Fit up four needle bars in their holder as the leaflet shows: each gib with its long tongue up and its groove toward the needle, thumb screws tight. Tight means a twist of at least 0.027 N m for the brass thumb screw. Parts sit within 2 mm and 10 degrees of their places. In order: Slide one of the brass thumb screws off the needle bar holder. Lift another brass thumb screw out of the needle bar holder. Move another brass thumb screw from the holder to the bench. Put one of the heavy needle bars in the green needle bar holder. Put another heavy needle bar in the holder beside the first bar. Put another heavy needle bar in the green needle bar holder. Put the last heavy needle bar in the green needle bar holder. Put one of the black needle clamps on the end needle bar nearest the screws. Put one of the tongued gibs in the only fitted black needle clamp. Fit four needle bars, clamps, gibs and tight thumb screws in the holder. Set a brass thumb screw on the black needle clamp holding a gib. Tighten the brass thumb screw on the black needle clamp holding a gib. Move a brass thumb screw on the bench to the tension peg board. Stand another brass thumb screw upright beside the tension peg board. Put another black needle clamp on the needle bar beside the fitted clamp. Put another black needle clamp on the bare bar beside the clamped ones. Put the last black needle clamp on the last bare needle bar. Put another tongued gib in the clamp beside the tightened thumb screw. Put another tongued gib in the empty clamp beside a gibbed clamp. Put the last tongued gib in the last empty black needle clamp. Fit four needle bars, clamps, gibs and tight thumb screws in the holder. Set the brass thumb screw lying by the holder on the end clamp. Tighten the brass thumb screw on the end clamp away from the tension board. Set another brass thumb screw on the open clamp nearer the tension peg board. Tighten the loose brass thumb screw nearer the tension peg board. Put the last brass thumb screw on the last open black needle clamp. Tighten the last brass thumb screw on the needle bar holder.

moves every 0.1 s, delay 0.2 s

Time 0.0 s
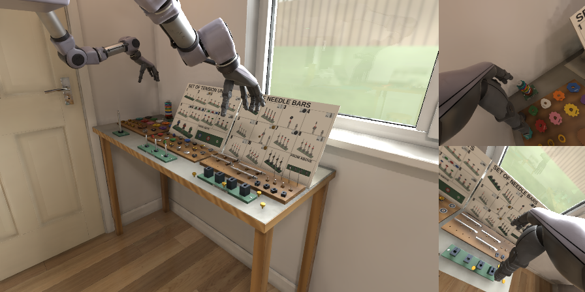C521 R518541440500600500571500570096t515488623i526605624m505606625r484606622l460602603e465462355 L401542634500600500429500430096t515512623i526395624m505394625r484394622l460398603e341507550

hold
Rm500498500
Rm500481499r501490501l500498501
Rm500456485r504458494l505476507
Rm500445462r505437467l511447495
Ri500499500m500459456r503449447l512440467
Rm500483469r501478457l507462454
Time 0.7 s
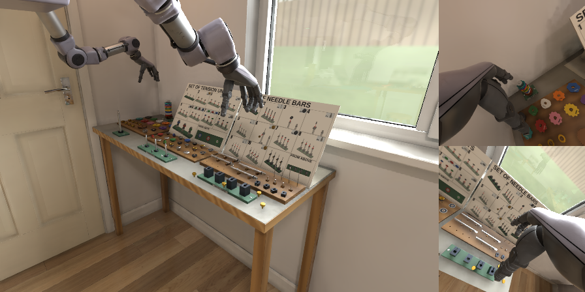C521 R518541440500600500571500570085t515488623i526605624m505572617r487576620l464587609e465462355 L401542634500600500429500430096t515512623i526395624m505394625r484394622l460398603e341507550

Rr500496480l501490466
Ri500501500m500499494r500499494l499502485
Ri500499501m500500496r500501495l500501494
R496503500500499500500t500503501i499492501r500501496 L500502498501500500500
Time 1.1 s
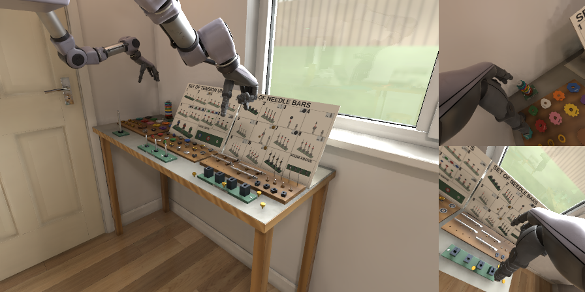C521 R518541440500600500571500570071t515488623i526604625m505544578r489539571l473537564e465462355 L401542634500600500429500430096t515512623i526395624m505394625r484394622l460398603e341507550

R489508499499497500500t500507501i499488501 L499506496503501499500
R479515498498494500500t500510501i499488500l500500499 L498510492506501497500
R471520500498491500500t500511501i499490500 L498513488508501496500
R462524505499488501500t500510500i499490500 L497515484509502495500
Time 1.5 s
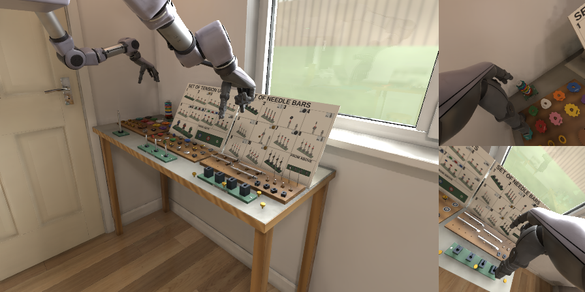C521 R515544440500600499569501572061t515493624i525594626m505544575r489540566l473537560e463465355 L400543633501600503429503430096t515512623i526395624m505394625r484394622l460398603e340508548

R455524512500485501500t500511500i499489500 L497515481510503494500
R454520517501485501500t500511500i499489500 L495513478511503494500
R460515519502486500500t500511500i499489500 L495511475511503493500
R473509515501489500500t500510500i499489500 L496507474510503493500
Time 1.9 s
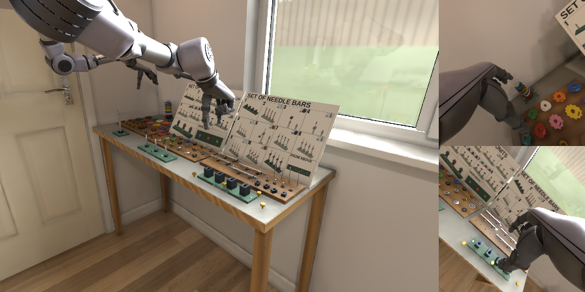C521 R498553443500600498555502584041t515506625i524581626m505544575r489540566l473538560e446484356 L399549626509598516427518434096t515512623i526395624m505394625r484394622l460398603e332513539

R485504509501494500500t500509500i499490500 L495504473510504492500
R495501503t500508500i500495500 L495501471509504492500
R499501500500499500500t500509500i500496500 L493500469509504492500
R500500500t500501499i500496499 L493496469509504492500
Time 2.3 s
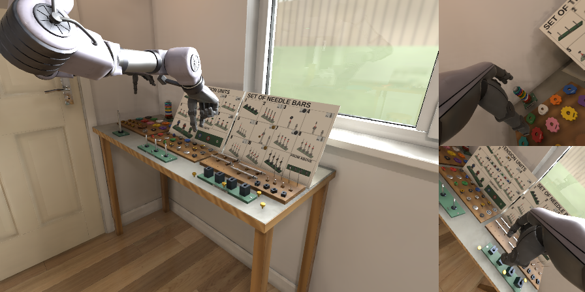C521 R489556449500600500544500590022t515518625i522568626m505544575r489540566l473538560e432496362 L398551616521593530427535441096t515512623i526395624m505394625r484394622l460398603e321517526

Rt500507498i499490497m500500498r500500498l500500499 L492493467509504491500
Rt500502500i500501500m500500499r500501500l500499500 L491490466509504491500
Rt500503501i500503501l500500501 L490488465509504491500
Rt500500501i500502501m500500501r500500501l500500501 L490485464508504490500
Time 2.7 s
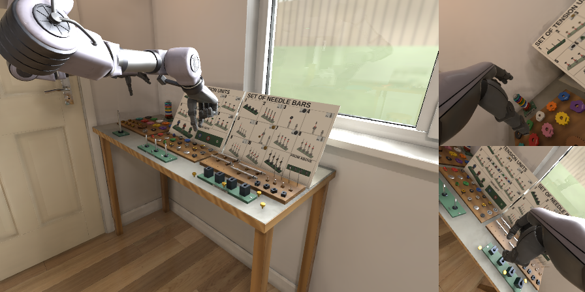C521 R488556449500600500543500590012t515525623i522560624m505544574r489540565l473538559e431496362 L395548603533585540429551451096t515512623i526395624m505394625r484394622l460398603e310517512

Rt500508498i499492498m500500499r500500498l500501498 L490482465508504490500
Rt500501500i500501500m500500501r500499500l500500499 L489479464508504490500
L488477463508505490500
Rr500500501l500500501 L488475462508505490500
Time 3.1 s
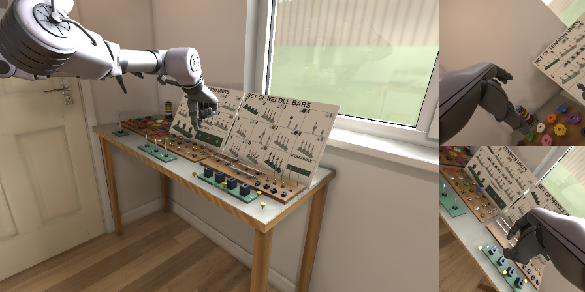C521 R488556449500600500543500590007t515530624i522560624m505544573r489540565l473538559e432496362 L391541588547574548435566462096t515512623i526395624m505394625r484394622l460398603e300513499

L487472463508504490500
R500500500 L486469464507504490500
L485467465507504489500
L485464464507505489500
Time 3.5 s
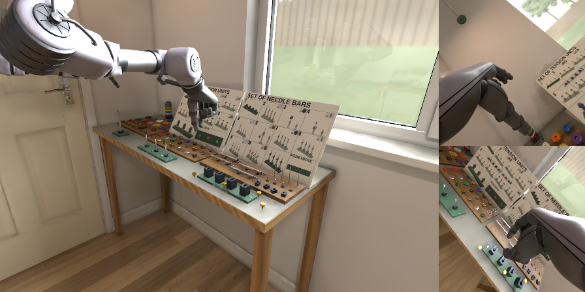C521 R488556449500600500543500590012t515527625i522565625m505544575r489540566l473538559e432496362 L386529573559561553443578473096t515512623i526395624m505394625r484394622l460398603e290506486

L486463464507504489500
L486465468507504490500
L487468472506503491500
L491476481504503493500
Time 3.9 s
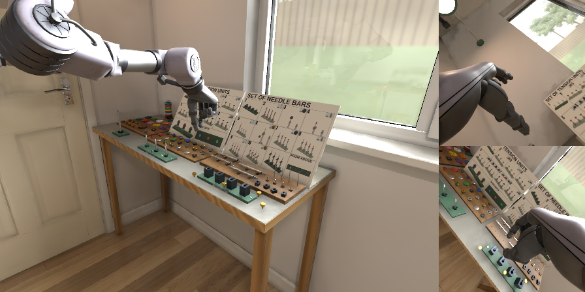C521 R488556449500600500543500590012t515527625i522565625m505544575r489540566l473538559e431496362 L379513558570545555455588485096t515512623i526395624m505394625r484394622l460398603e281495475

L496488490
L499495497
L500499499
hold
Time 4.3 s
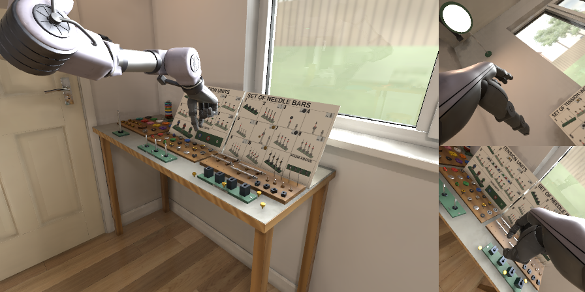C521 R488556449500600500543500590012t515527625i522565625m505544575r489540566l473538559e431496362 L376505551575537554462592490096t515512623i526395624m505394625r484394622l460398603e276487470

hold
hold
B504502496
B513507486
B526513472
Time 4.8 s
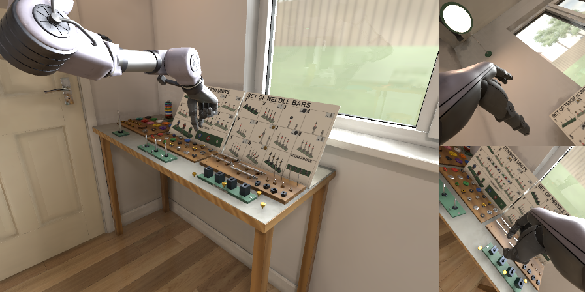C521 R488556449500600500543500590012t515527625i522565625m505544575r489540566l473538559e431496362 L376505551575537554462592490096t515512623i526395624m505394625r484394622l460398603e276487469

B539519458
B549524447
B554526442
B556527440
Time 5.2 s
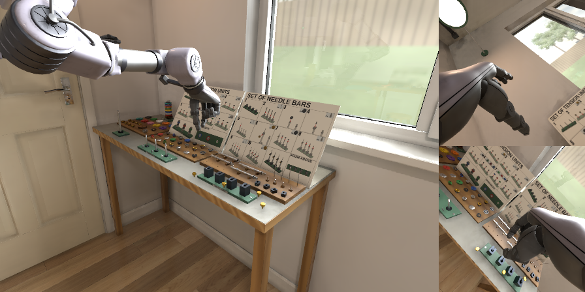C521 R491556450500600500550500587012t515527625i522565625m505544575r489540566l473538559e428496368 L387505560579537549461592493096t515512623i526395624m505394625r484394622l460398603e281487486

B555526441
B548523448
B539519458
B528514469
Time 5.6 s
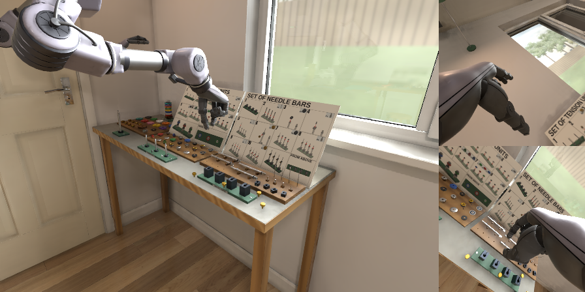C521 R498556454500600500564500577012t515527625i522565625m505544575r489540566l473538559e422496383 L414504580586537534461592500096t515512623i526395624m505394625r484394622l460398603e297487525

B514507484
L498501498500500500500
hold
hold
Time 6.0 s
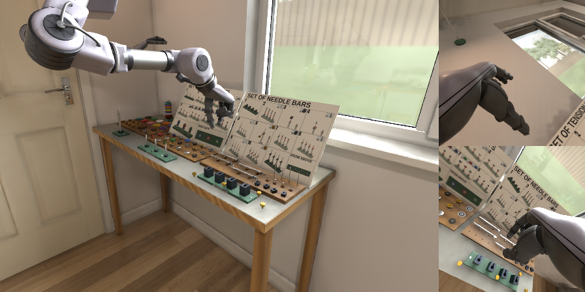C521 R502556455500600500571500571012t515527625i522565625m505544575r489540566l473538559e419496392 L431504588589537526461592504096t515512623i526395624m505394625r484394622l460398603e309487545

hold
hold
R499500500t500501500
R493503501500500499500i500499500
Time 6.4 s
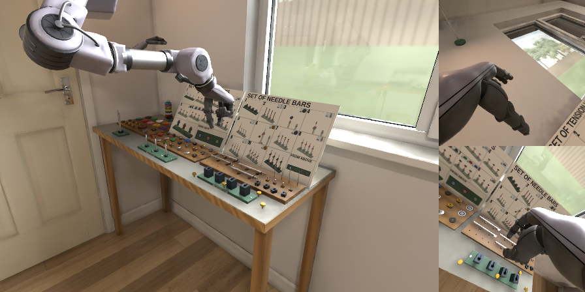C521 R502556454500600500571500571012t515527625i522565625m505544575r489540566l473538559e419496391 L430505588589537526461592504096t515512623i526395624m505394625r484394622l460398603e308487545

R486507502499500497500
R476516504499500495500
R469526505498500494500
R465540504498500494500
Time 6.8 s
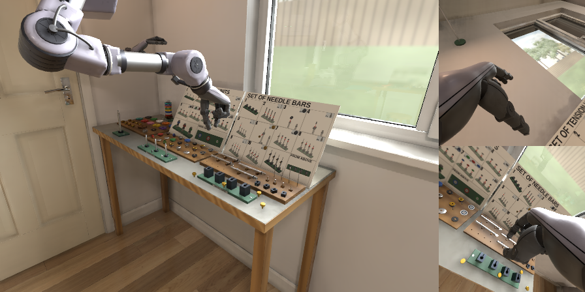C521 R498558455503600499571499571011t515528625i522565625m505544575r489540566l473538559e415498393 L430505588589537526461592504096t515512623i526395624m505394625r484394622l460398603e309487545

R467549504498499495500
R475556503499499496500
R483558503499500497500
R492550501
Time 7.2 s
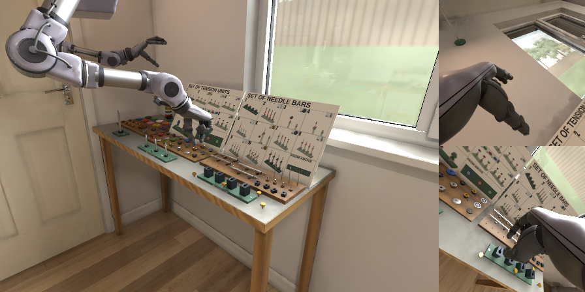C521 R485576457511599496570495571011t515528625i522564625m505544575r489540566l473538559e395504409 L430505588589537526461592504096t515512623i526395624m505394625r484394622l460398603e309487545

R496540501499500499500
R499527499500500499500
R500516500
hold
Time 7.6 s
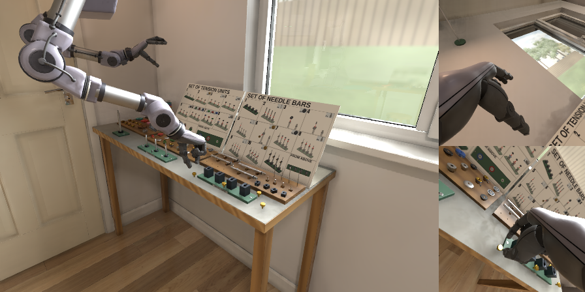C521 R482595458513599495570494571011t515528625i522564625m505544575r489540566l473538559e392509421 L430505588589537526461592504096t515512623i526395624m505394625r484394622l460398603e309487545

R501501500
R500500500
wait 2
R500502500
R501505499
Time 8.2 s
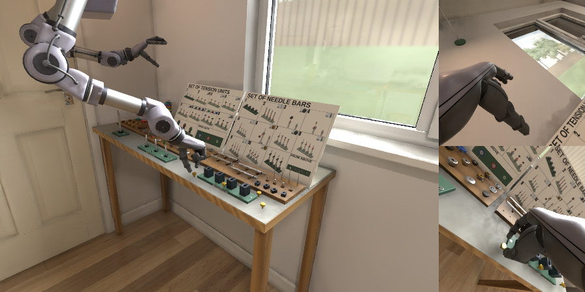C521 R482598458514599496570493571011t515528625i522564625m505544575r489540566l473538559e393510422 L430505588589537526461592504096t515512623i526395624m505394625r484394622l460398603e309487545

R501508499
R501509499
R501509500
R501507500
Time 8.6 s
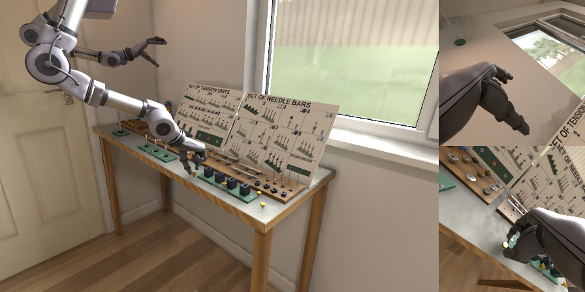C521 R482600457513599496570494571011t515528625i522564625m505544575r489540566l473538559e394511423 L430505588589537526461592504096t515512623i526395624m505394625r484394622l460398603e309487545

R501505500
R500503500
R500502500
hold
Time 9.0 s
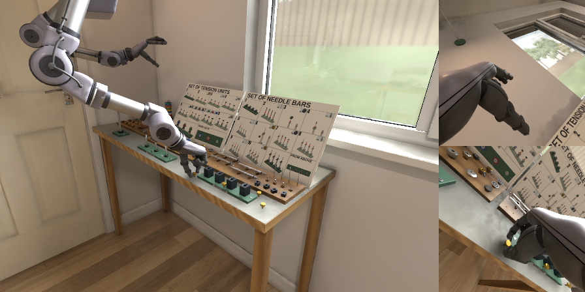C521 R483603457514599496570493571011t515528625i522564625m505544575r489540566l473538559e396512424 L430505588589537526461592504096t515512623i526395624m505394625r484394622l460398603e309487545

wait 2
Rt500504500i500498500
Rt500505500i500496500
Rt500505500
Rt500501500i500499500
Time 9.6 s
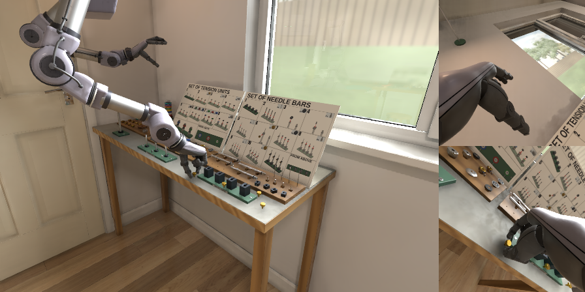C521 R483603457514599496570493571010t515529625i522564625m505544575r489540566l473538559e396512424 L430505588589537526461592504096t515512623i526395624m505394625r484394622l460398603e309487545

Rt500505499i500496499m500500498r500500499l500500499
Rm500500497r500500497l500500497
Rm500500497
Rm500500497r500500497
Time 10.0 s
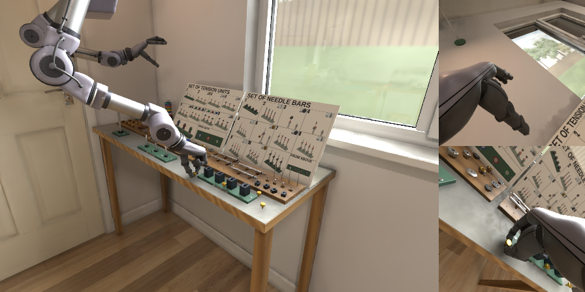C521 R483603457514599496570493571004t515533625i522561625m505544574r489540566l473538559e396512424 L430505588589537526461592504096t515512623i526395624m505394625r484394622l460398603e309487545

Rt501504499i500496499m500500497r500501498l500501498
Rm500500497r500501498
hold
R500499500
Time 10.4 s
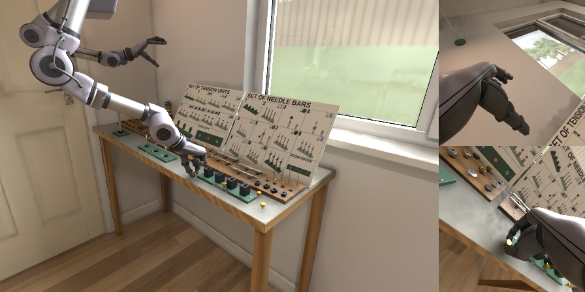C521 R483603457513599496570494571003t515534624i522560625m505544570r489540562l473538556e396512424 L430505588589537526461592504096t515512623i526395624m505394625r484394622l460398603e309487545

R500497500
R499494504500499500500
R497492510500497500500
R496493516500495500500
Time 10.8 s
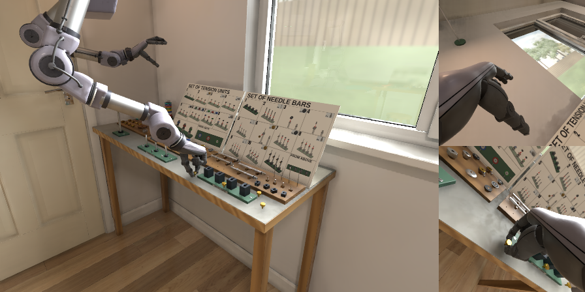C521 R483603457514599496570494571003t515534624i522560625m505544568r488541561l473539555e396512424 L430505588589537526461592504096t515512623i526395624m505394625r484394622l460398603e309487545

R495496518500495500500
R496498516500496500500
R497502511500497500500
R498503506500498500500
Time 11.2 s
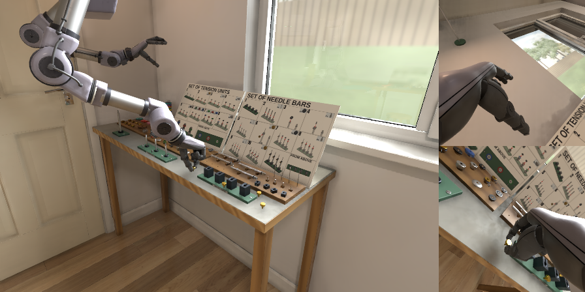C521 R481600464514599496565494576003t515534624i522560625m505544568r488541561l473539555e394512427 L430505588589537526461592504096t515512623i526395624m505394625r484394622l460398603e309487545

hold
R500500501
hold
hold
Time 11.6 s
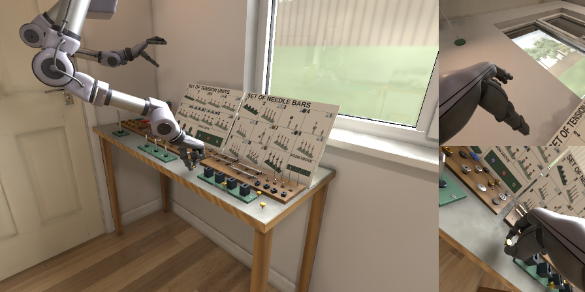C521 R480601466514599497563494577003t515534624i522560625m505544568r488541561l473539555e393513429 L430505588589537526461592504096t515512623i526395624m505394625r484394622l460398603e309487545

hold
R500501499501500499500t502503499i500497499
R500502499503500499500m500500501
R499504499504500498500t501502499i500498499r500500501l500500501
R499504499505500497500i500498500
R499504499504500498500m500500501l500499501
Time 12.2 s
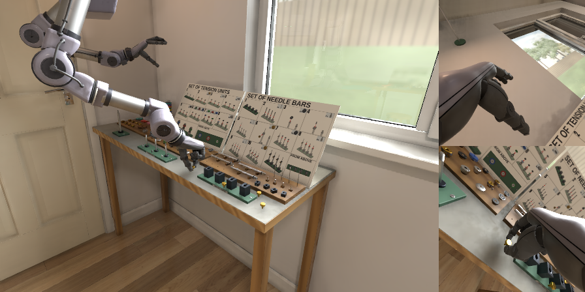C521 R481601466515599499563491577003t516534624i522560625m505544569r488541561l473539555e394513429 L430505588589537526461592504096t515512623i526395624m505394625r484394622l460398603e309487545

R500503499502500499500t500502500i500498500m500500502r500499501
R500502500l500500501
R500502500r500500501l500500501
R500501500r500500501
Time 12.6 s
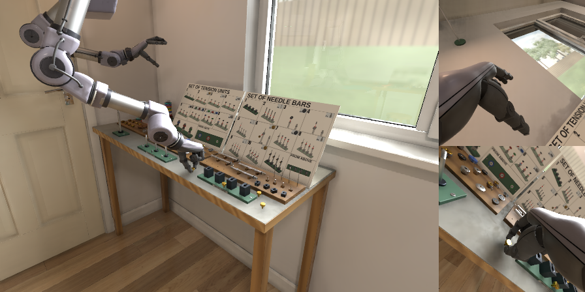C521 R480603466518598504563486576003t515534624i522561626m505544570r489541562l473538556e394512426 L430505588589537526461592504096t515512623i526395624m505394625r484394622l460398603e309487545

hold
hold
hold
Rt500501500i500499500
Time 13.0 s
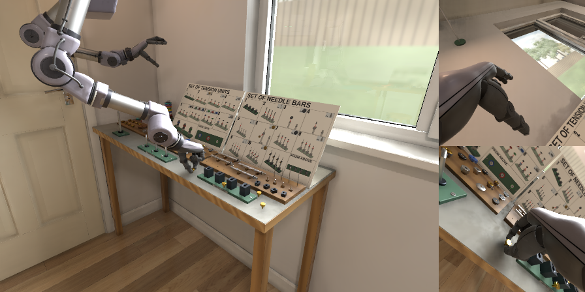C521 R480603466518598504563486576003t515534624i522561626m505544571r489540563l473538557e395512427 L430505588589537526461592504096t515512623i526395624m505394625r484394622l460398603e309487545

hold
Rt500499500i500501500
hold
Rt500499500i500501500
